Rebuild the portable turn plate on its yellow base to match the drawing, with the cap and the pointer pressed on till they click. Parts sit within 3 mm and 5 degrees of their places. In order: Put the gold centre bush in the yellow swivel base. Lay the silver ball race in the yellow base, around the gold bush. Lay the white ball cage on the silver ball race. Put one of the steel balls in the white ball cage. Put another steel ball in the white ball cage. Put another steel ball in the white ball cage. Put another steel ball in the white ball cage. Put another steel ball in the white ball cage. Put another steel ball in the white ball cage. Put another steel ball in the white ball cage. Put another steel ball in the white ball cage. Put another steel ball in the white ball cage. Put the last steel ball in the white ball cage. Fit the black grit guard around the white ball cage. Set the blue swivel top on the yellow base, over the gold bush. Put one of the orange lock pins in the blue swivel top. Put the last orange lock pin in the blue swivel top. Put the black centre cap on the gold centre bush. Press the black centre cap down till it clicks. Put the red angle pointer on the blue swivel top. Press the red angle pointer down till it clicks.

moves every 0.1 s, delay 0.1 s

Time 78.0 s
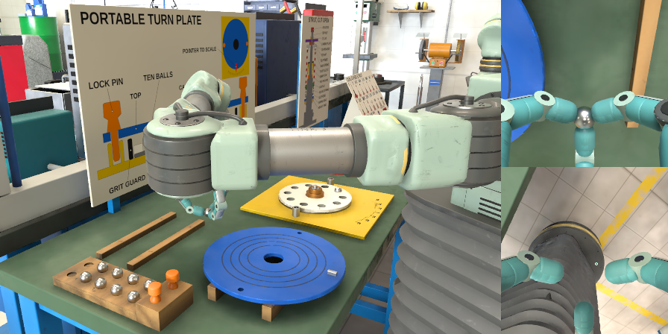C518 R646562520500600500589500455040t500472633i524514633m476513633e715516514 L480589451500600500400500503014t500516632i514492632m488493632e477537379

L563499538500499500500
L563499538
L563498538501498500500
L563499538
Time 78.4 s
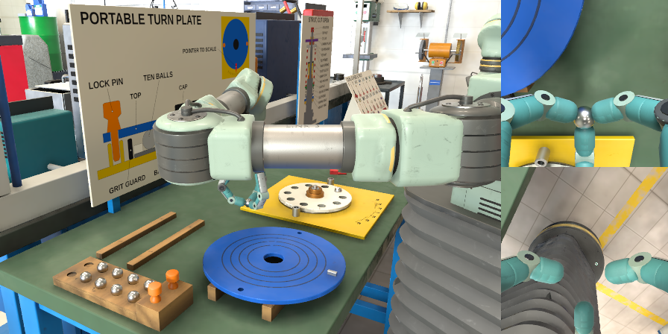C518 R646563520500600500589500455040t500472633i524514633m476513633e715516514 L500589463500600500400500501014t500516632i514492632m488494632e477538395

L563499538
L564499539500499499500
L563498539500499499500
L563498538500498499500
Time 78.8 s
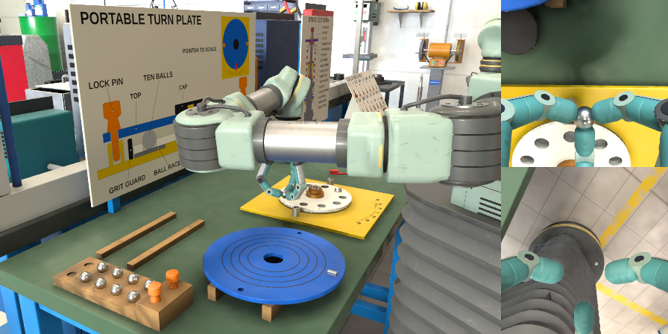C518 R647563520500600500589500455040t500472633i524514633m476513633e716516514 L523590477500600500400500500014t500516632i514493632m488494632e483541420

L563499538
L563499537
L562500537500499500500
L558502535
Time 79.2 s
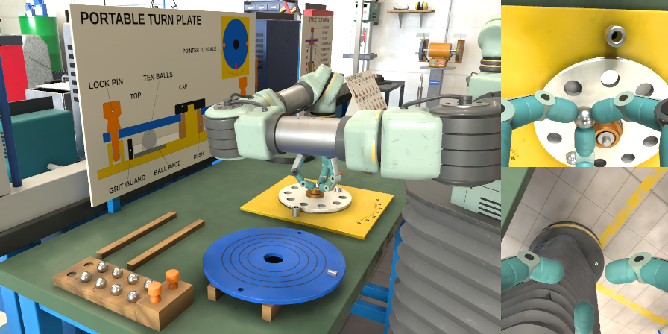C518 R647563520500600500589500455040t500472633i524514633m476513633e716516514 L541590488501600500400501498014t500516632i514493632m488494632e490542436

L545512527501499500500
L530521517501499500500
L515525508
L506522502t500496497i495504496m503502498
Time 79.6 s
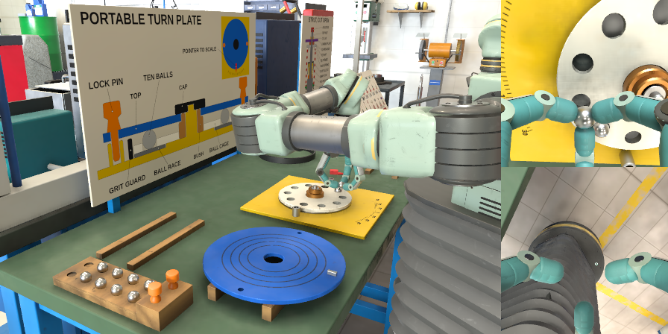C518 R647563520500600499589500455040t500472633i524514633m476513633e716516514 L555594497500600500400500497014t500516632i514493632m488494632e502545451

L501514500t500499499i498502499m501501499
Lt500501500i501500500m499500500
Lt500502500i502499500m498499500
Lt500503500i503498500m497498500
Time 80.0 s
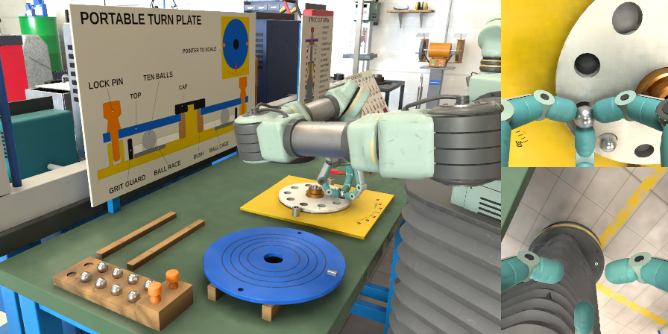C518 R647563520500600500589500455040t500472633i524514633m476513633e715516514 L556599497500600500400500497016t500517632i515492633m487493632e503549451

hold
Lm497498500
hold
hold
hold
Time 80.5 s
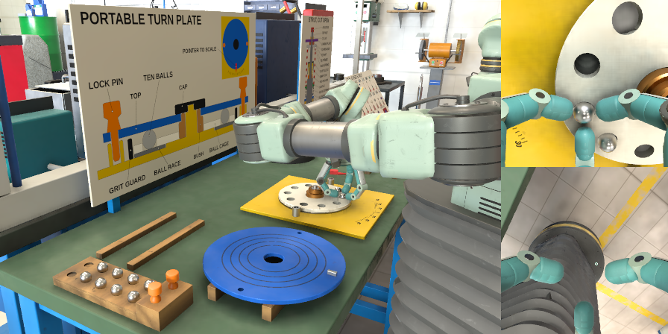C518 R647563520500600499589500455040t500472633i524514633m476513633e716516514 L556599497500600500400500497024t500520632i518490633m483490632e503549451

Lm499499500
hold
L499499498
hold
hold
L499499498
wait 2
L500491498
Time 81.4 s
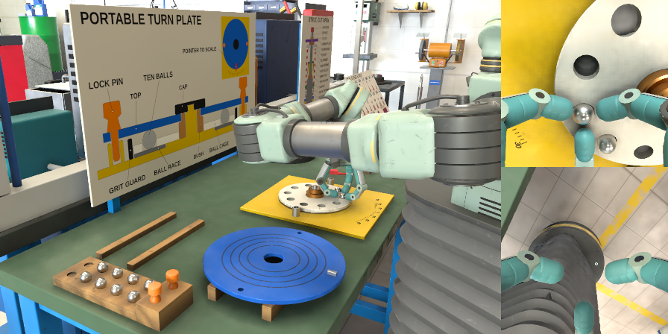C518 R647563520500600499589500455040t500472633i524514633m476513633e716516514 L555599497500600500400500497024t500520632i518490633m483490632e503549451

L498484497
L491475493
L482472486
L467477476
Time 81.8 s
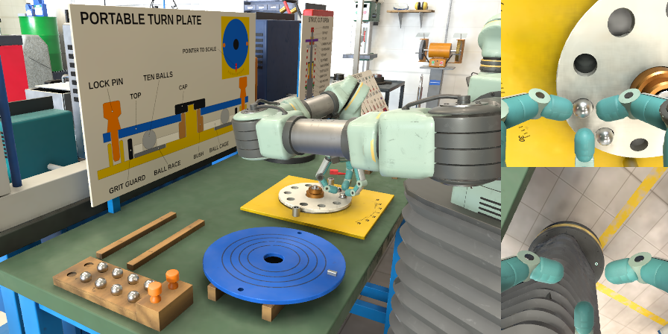C518 R647563520500600499589500455040t500472633i524514633m476513633e716516514 L554594496500600500400500497024t500520632i518490633m483490632e501545449

L453486467
L444493461
L441497459
L440498458
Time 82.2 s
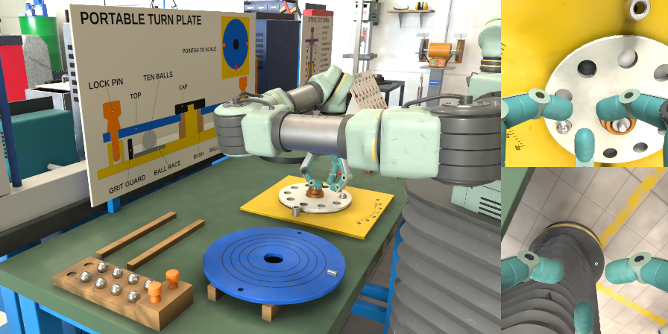C518 R647563520500600499589500455040t500472633i524514633m476513633e716516514 L542590488500600500400501497024t500520632i517490633m483490632e492542439

L440499458
L440499458
L440499458
L440499458
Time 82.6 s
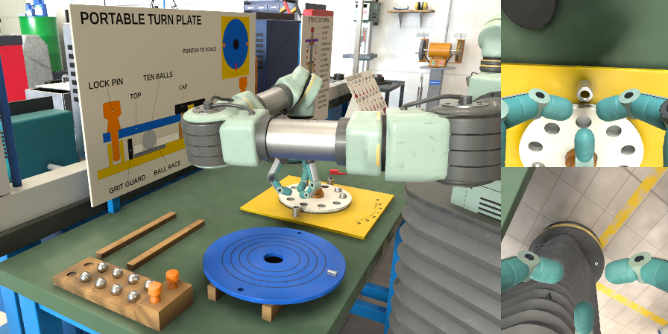C518 R647563520500600499589500455040t500472633i524514633m476513633e716516514 L522590475501600500400501497024t500520632i517490633m483490632e482541418

L440499458
L440499458
L440499459
L440499459
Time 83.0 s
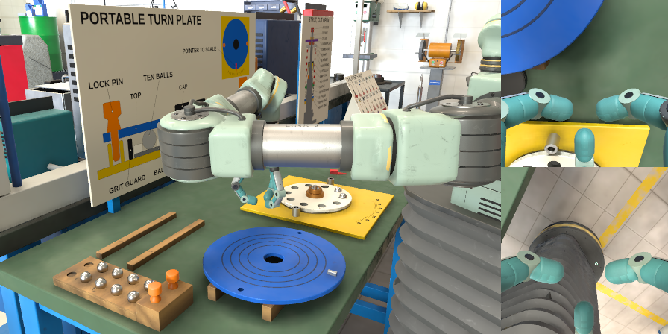C518 R647562520500600500589500455040t500472633i524514633m476513633e716516514 L503590463501600500400501497024t500520632i517490633m483490632e477539397

L440499458
L440499458
L441498458
L441498459
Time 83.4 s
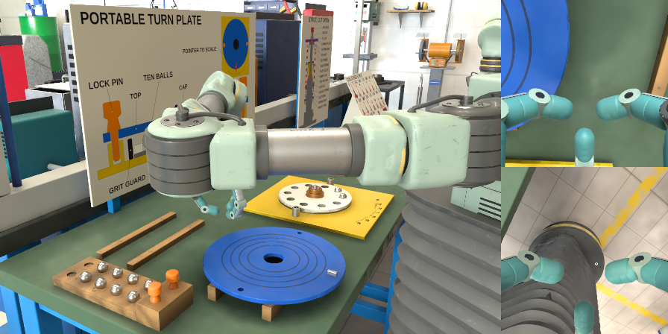C518 R646562519500600500589500455040t500472633i524514633m476513633e716516514 L481590448501600500400501497024t500520632i517490633m483490632e478537376

L441498459
L441499458
L441499458
L440499458
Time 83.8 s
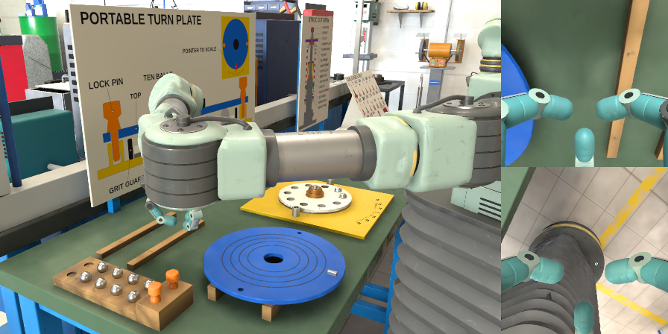C518 R646562519500600500589500455040t500472633i524514633m476513633e715516514 L464590437501600500400501497024t500520632i517490633m483490632e479536368

L441499459
L445499461
L451500465
L462504473
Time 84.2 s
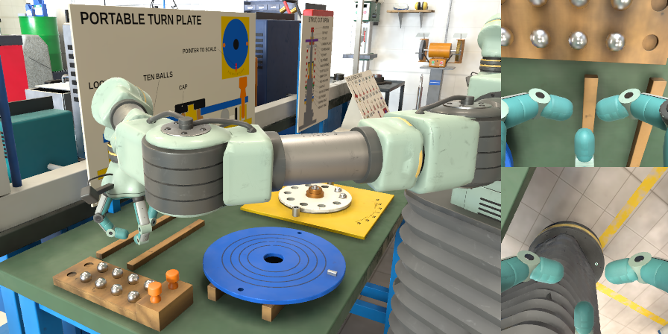C518 R646562519500600500589500455040t500472633i524514633m476513633e715516514 L444590424501600500400501497024t500520632i517490633m483490632e480536364

L474507481
L486506489
hold
hold
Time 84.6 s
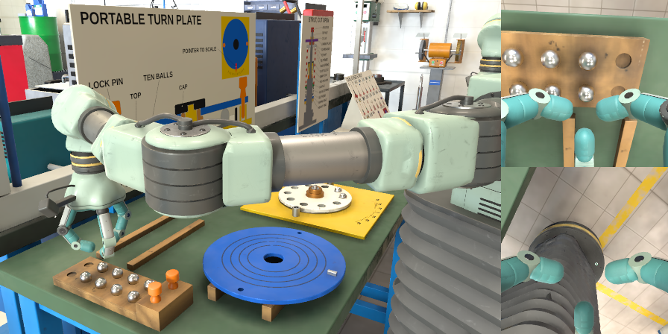C518 R646562519500600500589500455040t500472633i524514633m476513633e715516514 L434592417501600500400501497024t500520632i517490633m483490632e480536364

hold
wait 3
L502498501
L503498501
hold
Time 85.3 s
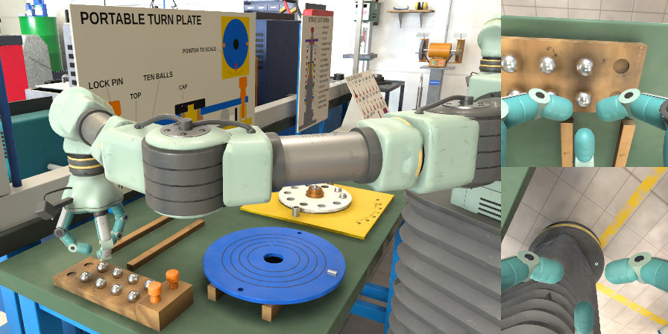C518 R646562519500600500589500455040t500472633i524514633m476513633e715516514 L433592417501600500400501497024t500520632i517490633m483490632e480536364

hold
hold
L501503499
L501508499
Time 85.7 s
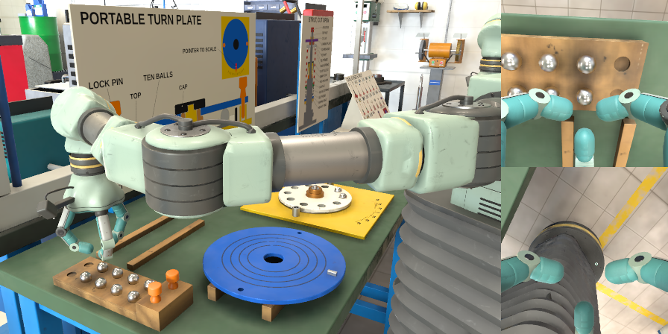C518 R646562519500600500589500455040t500472633i524514633m476513633e715516514 L434592417501600500400501497024t500520632i517490633m483490632e480536364

L501515499
L501520499
L501520499
L501516500
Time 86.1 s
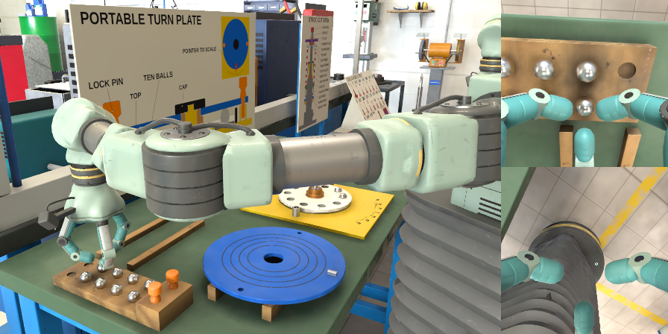C518 R646562519500600500589500455040t500472633i524514633m476513633e715516514 L434597417501600500400501497024t500520632i518490633m483490632e480537364

L501509500
hold
hold
Lt500496500i496502500m503502500
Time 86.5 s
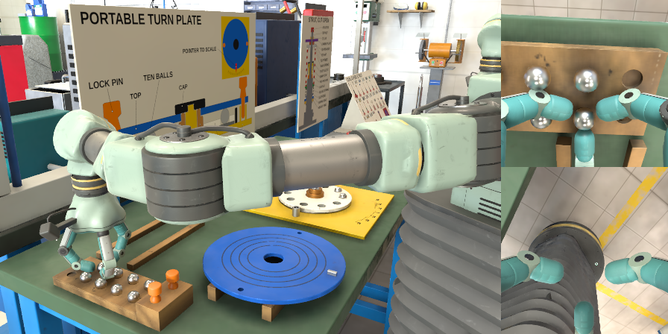C518 R646562519500600500589500455040t500472633i524514633m476513633e715516514 L434601417501600500400501497024t500520632i517490633m483490632e480539364

Lt500495500
Li496502500m504502500
Lt500496500i496502500m504502500
Lt500501500i499500499m501500500
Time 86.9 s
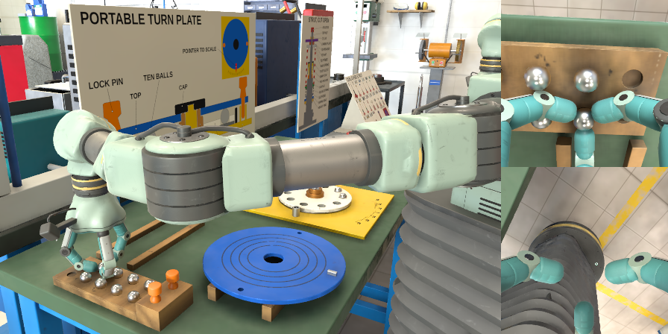C518 R646562519500600500589500455040t500472633i524514633m476513633e715516514 L434601417501600500400501497016t500515633i514492633m486492633e480539364

Lt500499499i497502498m503502498
Lt500497497i494503495m505503496
Lt500495497i493504495m506504495
Lm506503496
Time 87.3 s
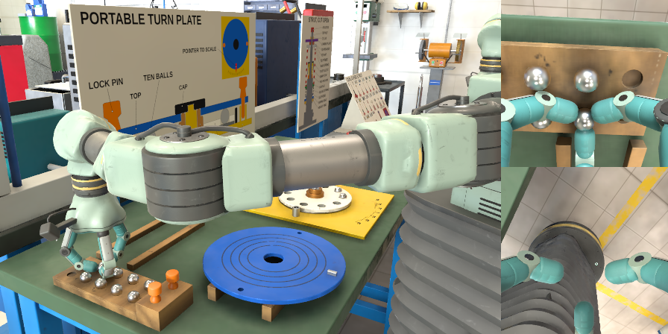C518 R646562519500600500589500455040t500472633i524514633m476513633e715516514 L434601417501600500400501497015t500515632i513493632m486492632e480539364

Li494503497
hold
hold
L501492499
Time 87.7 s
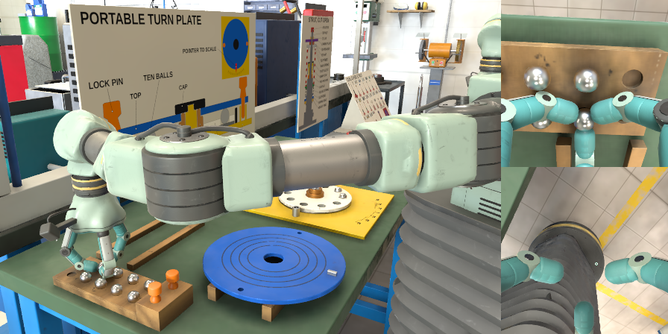C518 R646562519500600500589500455040t500472633i524514633m476513633e715516514 L434601417501600500400501497014t500515632i513493632m486492631e480539364

L502483500
L505471502
L512463506500501500500
L528468517500502500500
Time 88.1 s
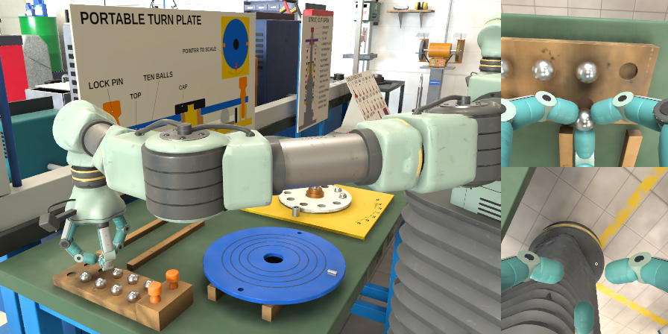C518 R646562519500600500589500455040t500472633i524514633m476513633e715516514 L435594417501600500400501497014t500515632i513493632m486492631e480537363

L545479527500504500500
L557490534500506500500
L563496537500507500500e498498507
L565498538500507500500e496498513
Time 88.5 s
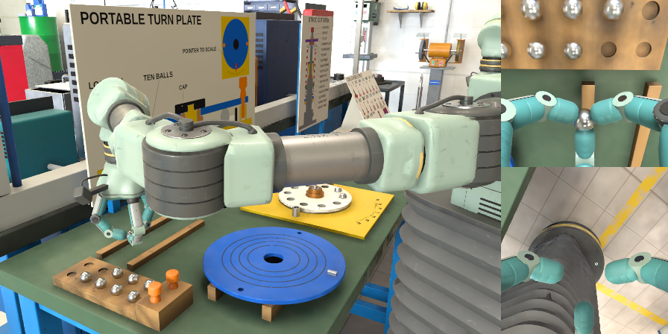C518 R646562519500600500589500455040t500472633i524514633m476513633e715516514 L450589427500600500400500502014t500515632i513493632m486492631e480536363

L565498539500507499500
L565499539500506499500
L565499539500506499500
L565499538500506500500
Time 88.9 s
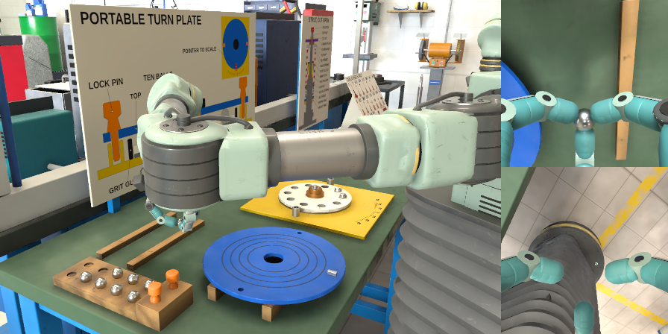C518 R646562519500600500589500455040t500472633i524514633m476513633e716516514 L468589438500600500400500509014t500515632i513493632m486492631e479536367

L565498538500507500500e493502541
L564498538501507499500e495502547
L564498539501507499500e496502551
L564499539500507499500
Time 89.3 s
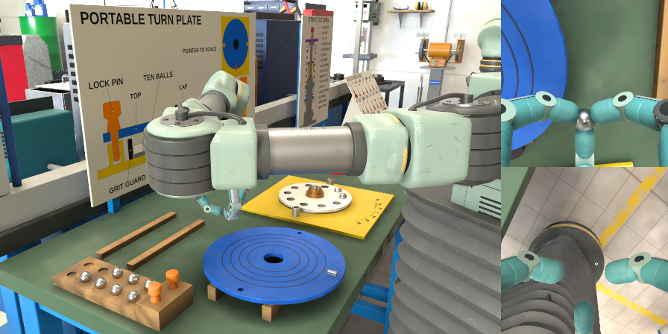C518 R646563520500600500589500455040t500472633i524514633m476513633e716516514 L489589451500600500401500516014t500515632i513493632m486492631e477537379

L564499539500507500500
L564498538500506500500
L564498538500506500500
L565498538501506499500
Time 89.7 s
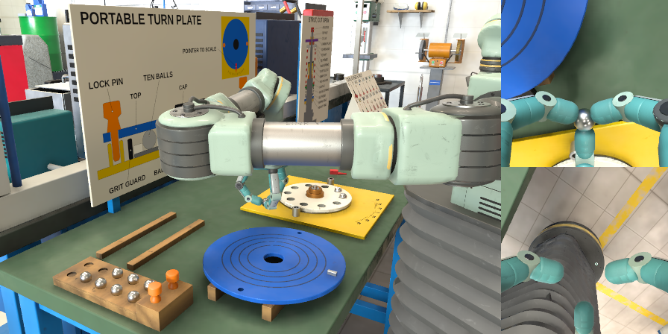C518 R646562520500600500589500455040t500472633i524514633m476513633e715516514 L509589463500600500403500523014t500515632i513493632m486492631e477538398

L565499538501507499500
L565499538500507499500
L564499538500507500500
L563500538500507500500
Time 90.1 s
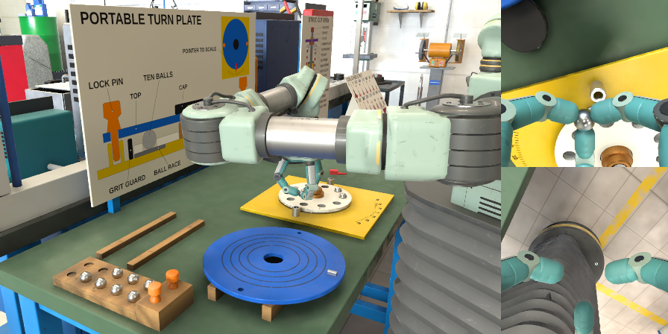C518 R647563520500600500589500455040t500472633i524514633m476513633e716516514 L532589477500600500405501531014t500515632i513493632m486492631e485540426

L560502536501506500500
L547511527
L531521517501503499500
L515525508
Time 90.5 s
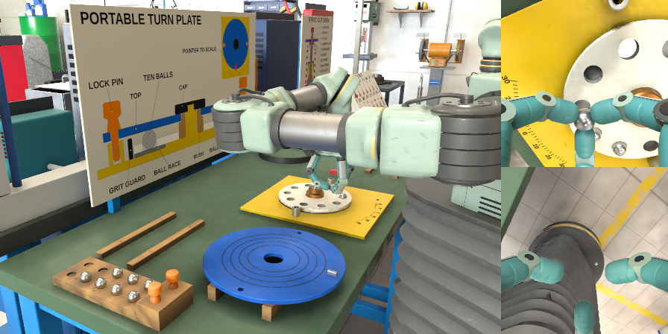C518 R647563520500600499589500455040t500472633i524514633m476513633e716516514 L548591487500600500407500536014t500515632i513493632m486492631e493541441

L506523502t500497498i496503497m504503497
Lt500499499i499501499m501501499
L501507499t500501500i501500500m499500500
Lt500502500i502499500m498499500
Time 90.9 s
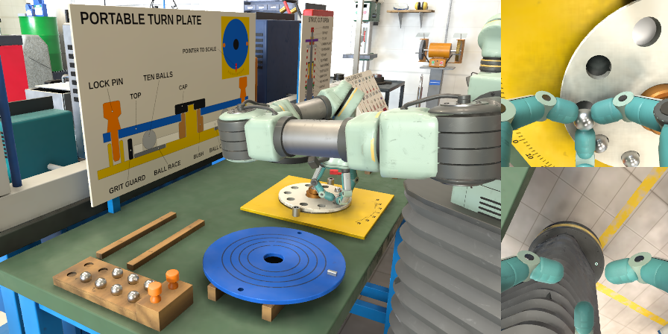C518 R647563520500600500589500455040t500472633i524514633m476513633e716516514 L550598488501600500407501537016t500516632i514493632m485492632e496546443

Lt500503500i503498500m497498500
hold
Lt500502500m499499500
Lt500502500i501499500
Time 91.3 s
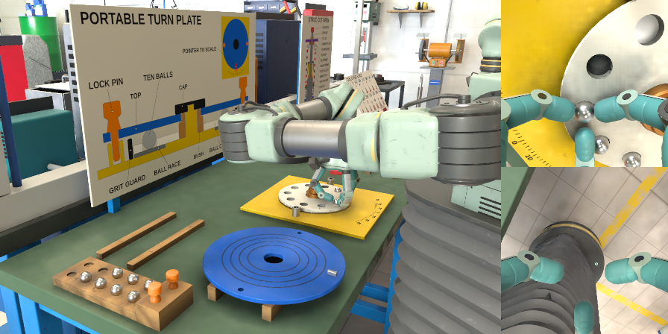C518 R647563520500600499589500455040t500472633i524514633m476513633e716516514 L550599488501600500407501537022t500519632i517491632m483491632e496547444

Lm500499500
Lt500501501m500499501
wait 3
L499499498
L498499498
hold
L498499498
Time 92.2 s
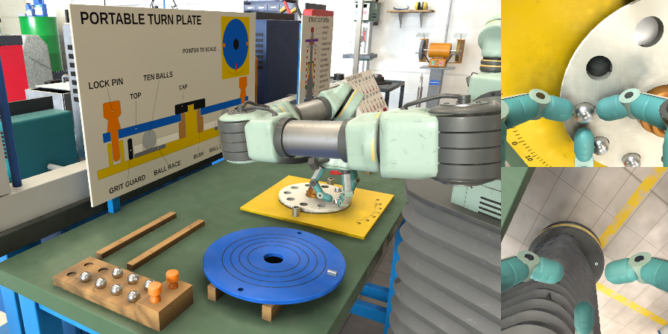C518 R647563520500600499589500455040t500472633i524514633m476513633e716516514 L550599488501600500407501537024t500520633i517490632m483490633e496547443

L499499498
hold
hold
L500492499
L499484498
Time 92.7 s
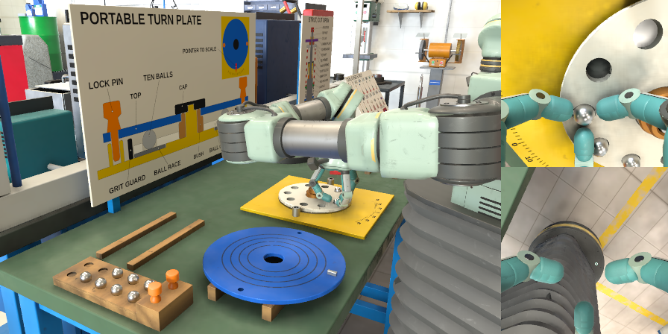C518 R647563520500600499589500455040t500472633i524514633m476513633e716516514 L550599488501600500407501537024t500520633i517490632m483490633e496547443

L492475493
L482471487500499500500
L466477477500497500500
L454486468500496500500
